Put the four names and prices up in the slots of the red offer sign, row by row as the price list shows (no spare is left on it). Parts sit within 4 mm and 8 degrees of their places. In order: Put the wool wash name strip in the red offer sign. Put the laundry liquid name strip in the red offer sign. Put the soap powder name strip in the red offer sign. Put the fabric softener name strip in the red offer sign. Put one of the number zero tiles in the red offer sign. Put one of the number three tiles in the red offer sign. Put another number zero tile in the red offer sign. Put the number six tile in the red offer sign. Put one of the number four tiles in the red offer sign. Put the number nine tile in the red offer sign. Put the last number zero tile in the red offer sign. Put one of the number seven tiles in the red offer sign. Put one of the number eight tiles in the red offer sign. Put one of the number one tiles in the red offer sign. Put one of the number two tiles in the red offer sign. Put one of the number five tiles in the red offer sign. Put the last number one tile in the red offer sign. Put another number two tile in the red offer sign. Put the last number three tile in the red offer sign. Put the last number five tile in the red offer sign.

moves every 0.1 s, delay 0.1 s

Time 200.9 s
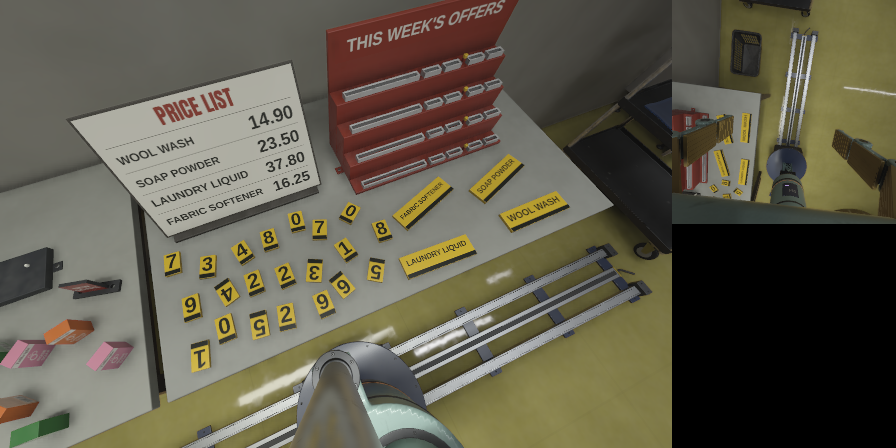C564 R699533304500600500538500407176e599449240 E568566

hold
B498500503
B492500511
B484500521
B476500533
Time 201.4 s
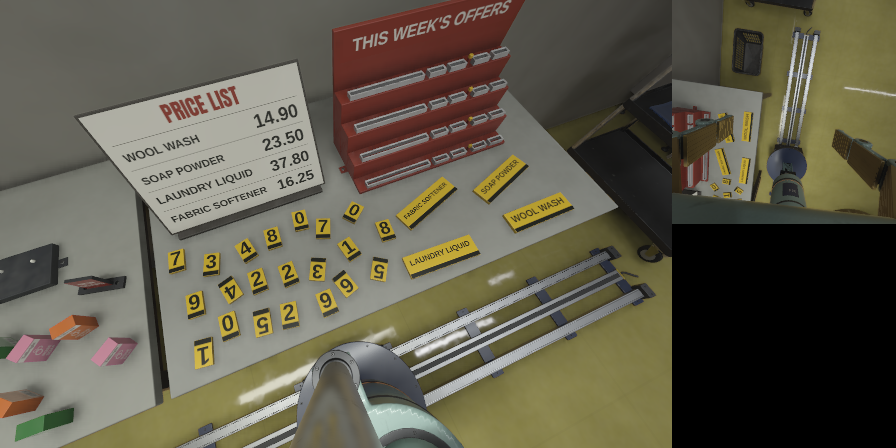C564 R699533304500600500538500407176e599449240 E568566

B468501543
B461502553
B454504561
B448506568
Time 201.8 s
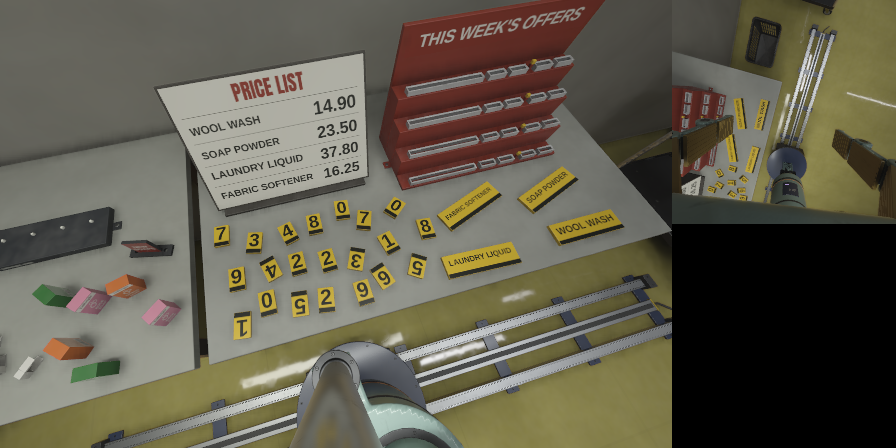C564 R699533304499600500538500407176e603449239 E568566

B443510574
B440514579
B438518582
B438521583
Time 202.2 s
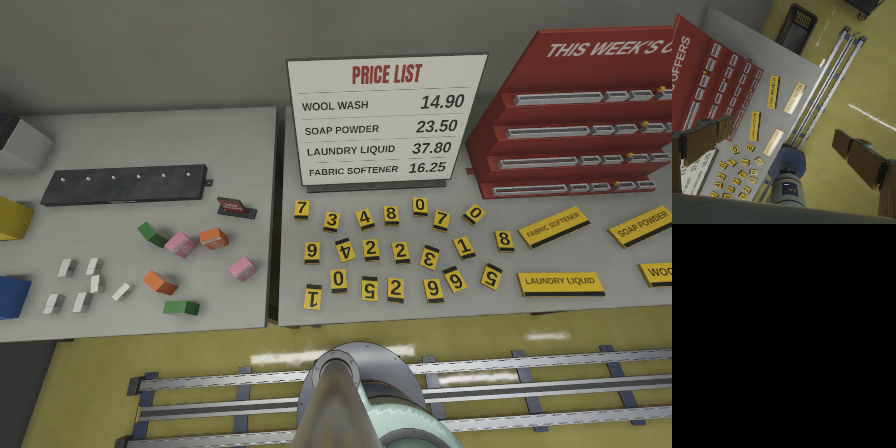C564 R699533304500600499538499407176e605449238 E568566

B439525583
B443528581
B447531578
B453531574
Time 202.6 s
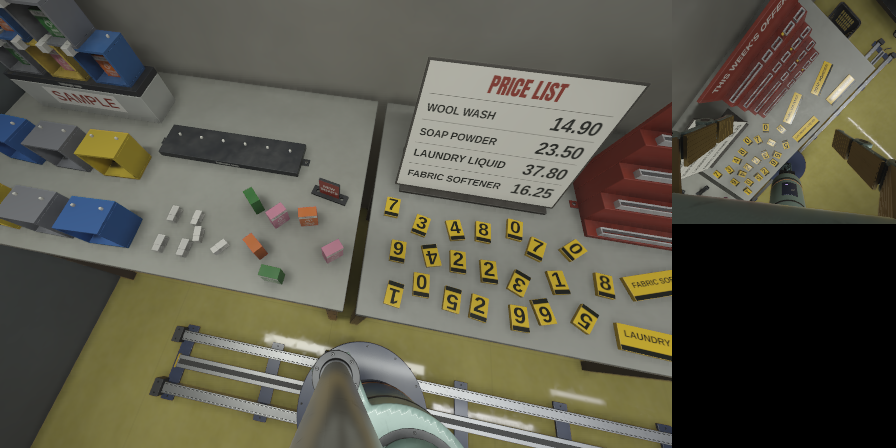C564 R699533304500600499538499407176e604449238 E568566

B458530568
B465528561
B472526551
B478522542
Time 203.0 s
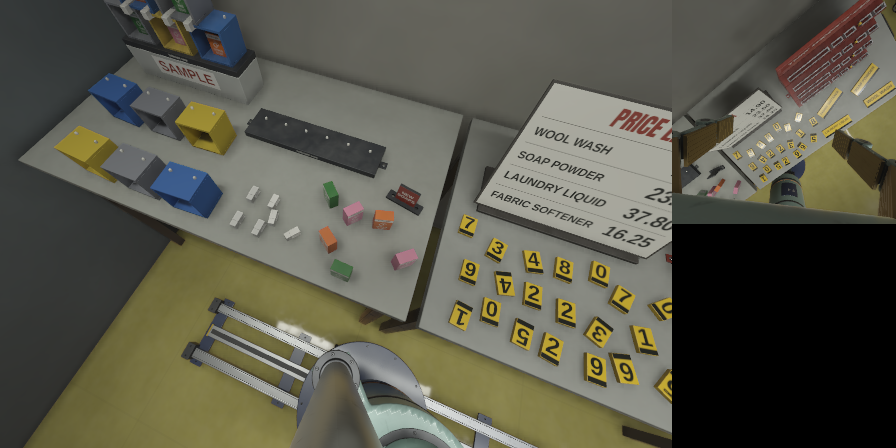C564 R699533304501600499538498407176e602449238 E568566

B484516532
B490511521
B496505510
hold
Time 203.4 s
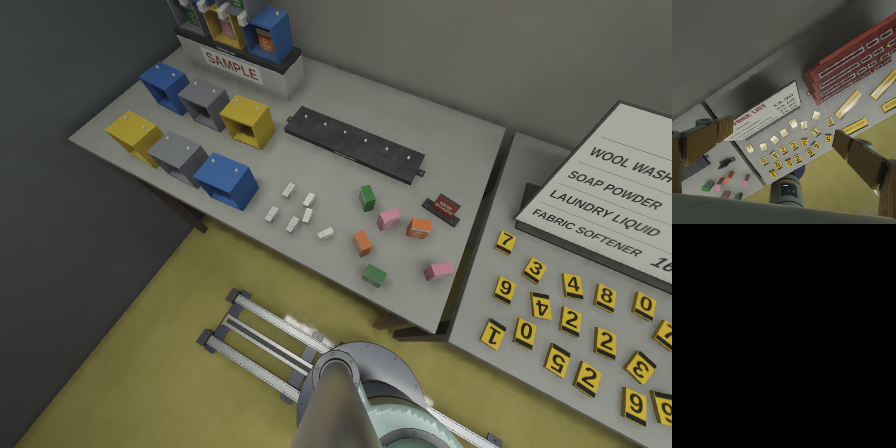C564 R699533304501600499538499407176e600449240 E568566

hold
hold
hold
R500500500
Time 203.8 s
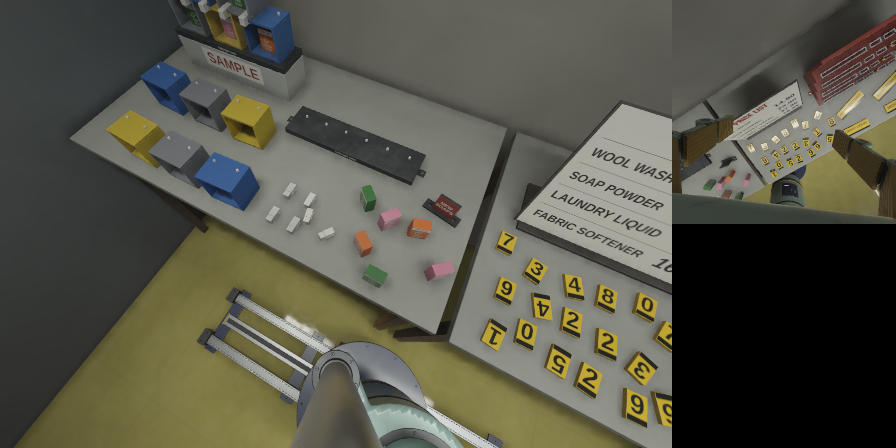C564 R699533304500600500538500407176e599449240 E568566

E490496
E469488
E439477
E407466
E378455
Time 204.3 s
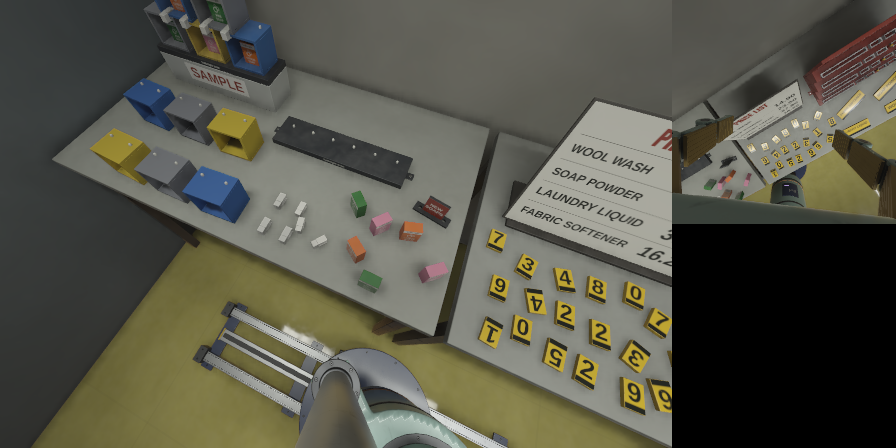C562 R692533322500600500547500412176e599450249 E562564

E355446
E340440
E334438
E336439
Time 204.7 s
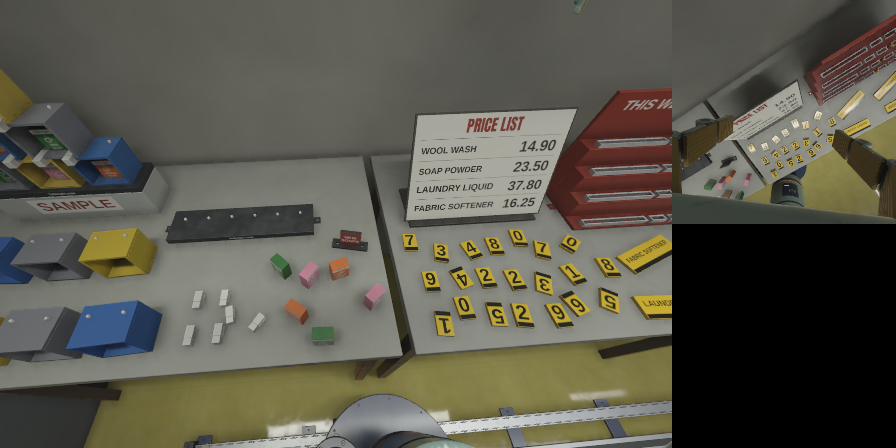C550 R620536406500600500586500449176e579452295 E530552

E346443
E365450
E391459
E423471
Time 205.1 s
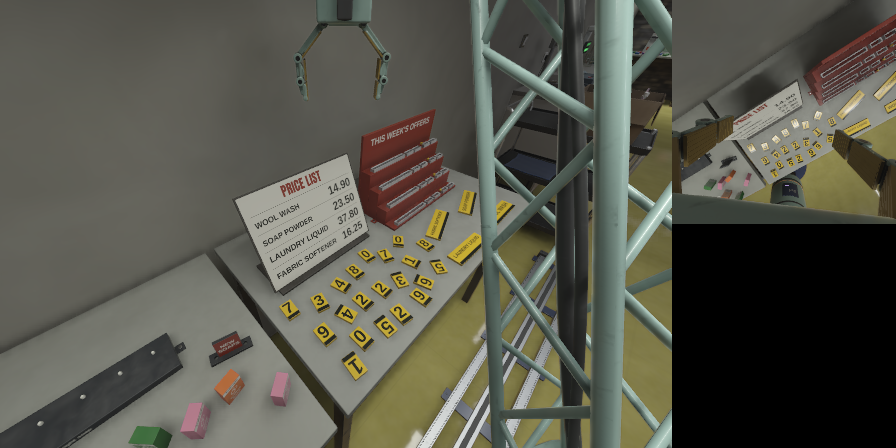C536 R489540440500600500599500513176e525457327 E493538

E455483
hold
hold
hold
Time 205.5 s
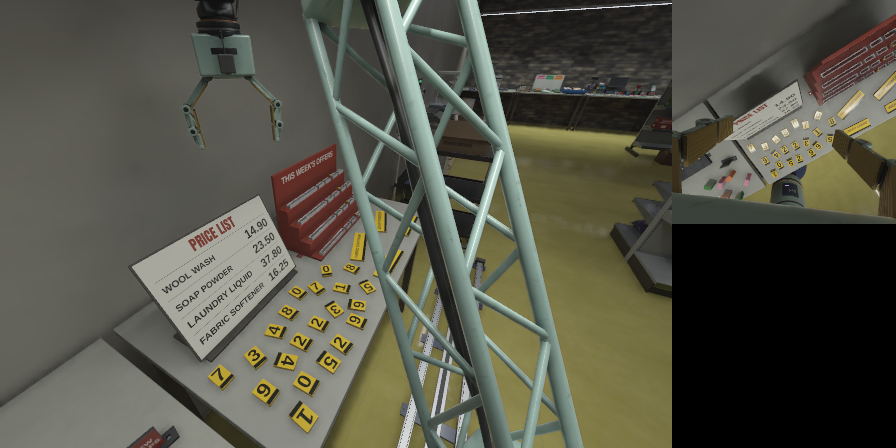C530 R435542429500600500592500538176e498459329 E477532

hold
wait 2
R504503502500498500500
R510507506500496500500
R519513512500492500500
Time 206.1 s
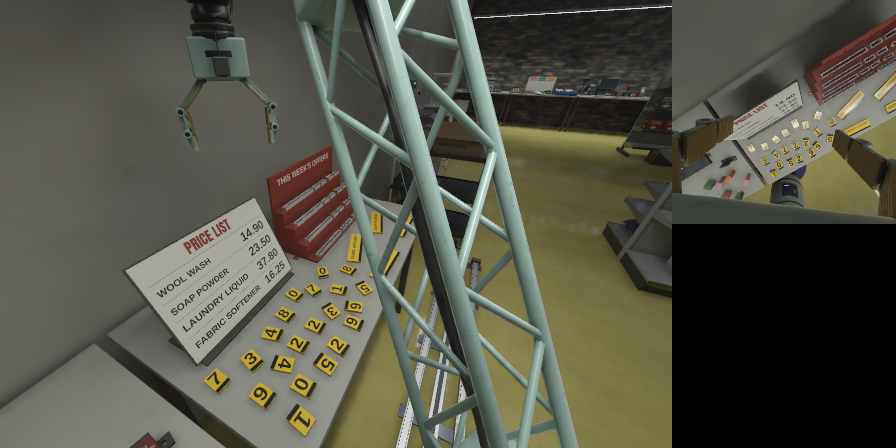C530 R433543428500600500592500540176e498459329 E477532

R528518517500488500460
R538526524500484500460
R545531528500481500460
R549534531501480500460
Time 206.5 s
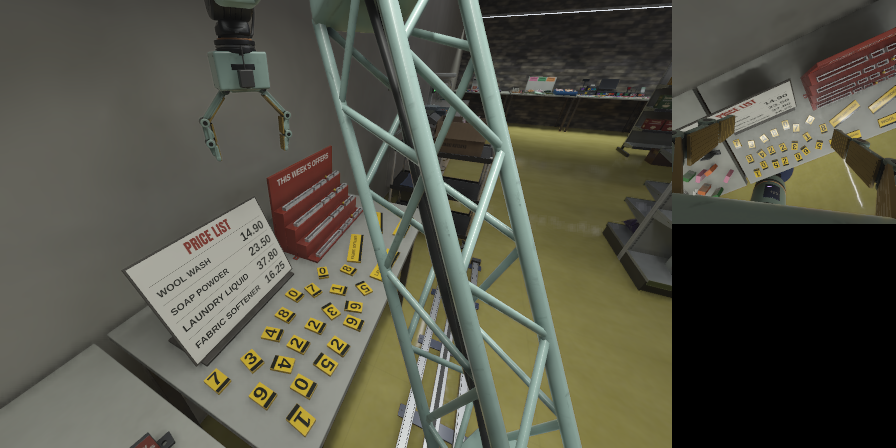C530 R444550435500600500584500554166e502459333 E477532

R551533531501479500460
R551533531501479499460
R551535532501479499460
R551536531502479499461
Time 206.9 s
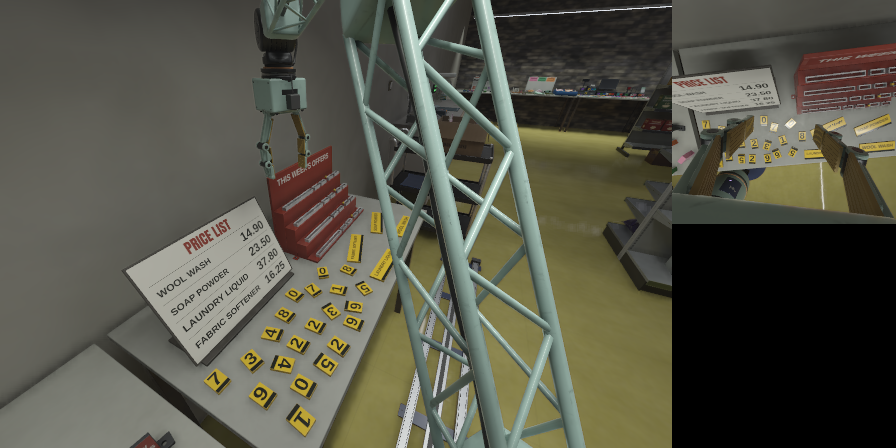C530 R465564448499600499564502577109e510462341 E477532

R551534531502478499500
R551534531502478499500
R551535533502478499500
R552535532502479499500
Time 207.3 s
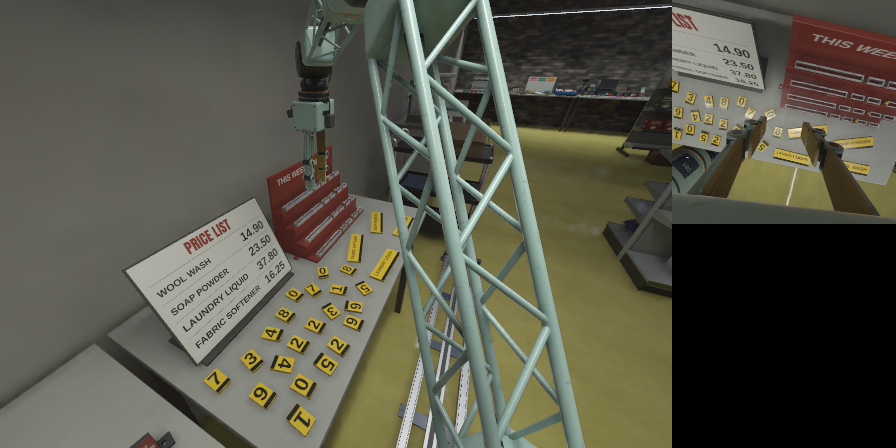C530 R486579460499600499536502593070e518466351 E477532

R551535532502479498500
R551535532502479498500
R550535531501478499500
R551535531501478499500
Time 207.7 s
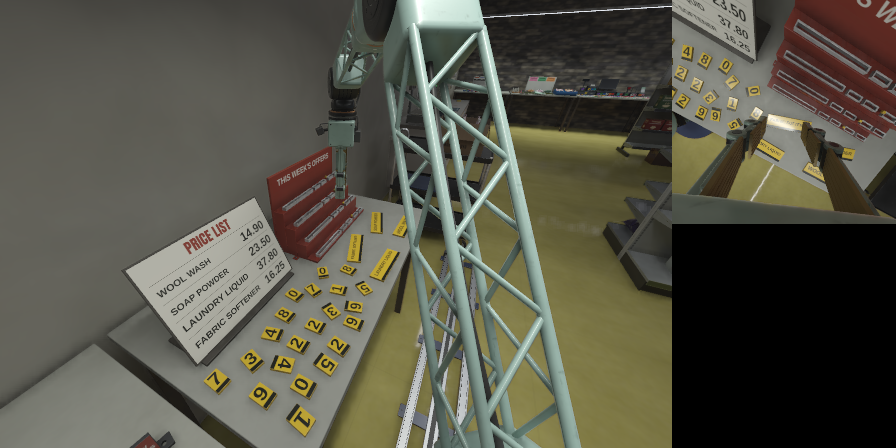C530 R507594473499600499506501600070e526474363 E477532

R551535533502479499500
R551535532502479499500
R551535532502479499500
R551536532502478499500
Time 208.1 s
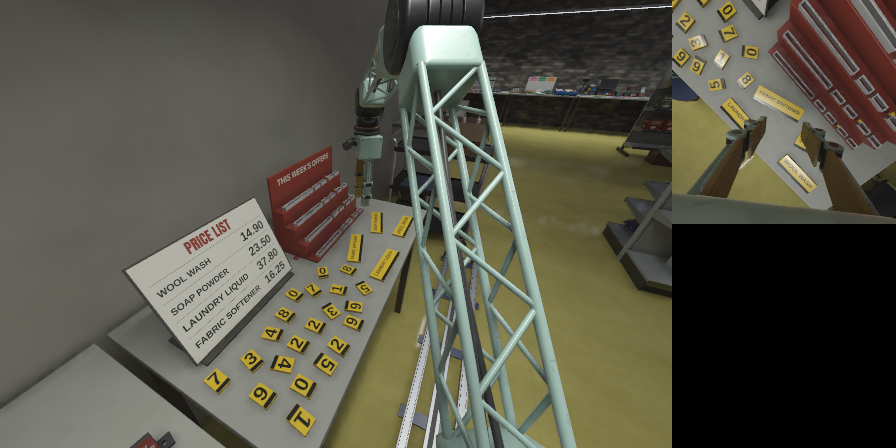C530 R528608486499600498474501597070e536485376 E477532

R551535532502478499500
R550535532502479499500
R550535532502479499500
R551535532502479499500
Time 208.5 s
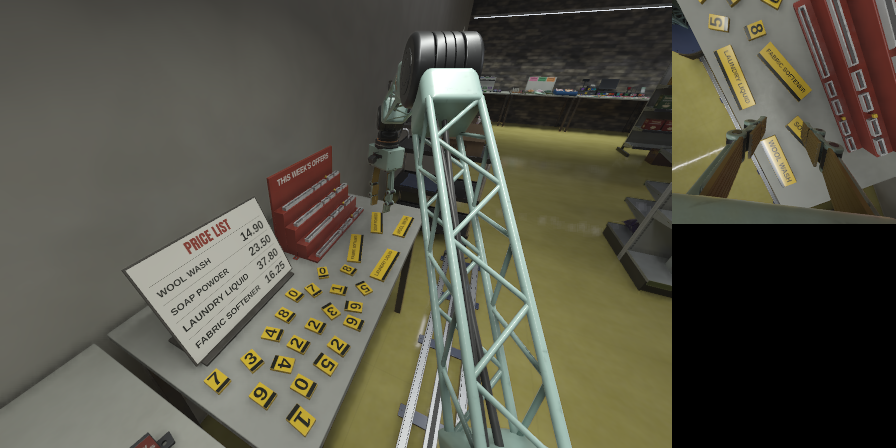C530 R549623499499600498445501584070e547500389 E477532

R551535532503478499500
R549535531503479499500
R545533529502481499500
R536531525502485498500
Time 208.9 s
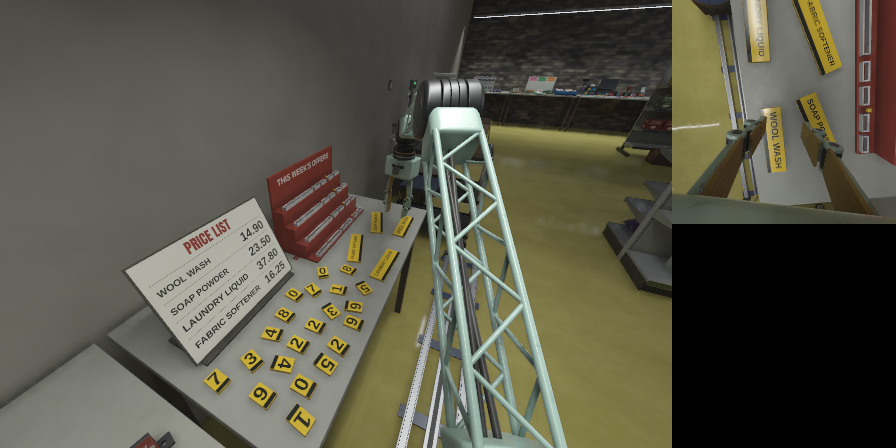C530 R571637512499600498422500563070e559518401 E477532

R528527519502488498500
R516519512503493499500
R509514507502496499500
R503509503
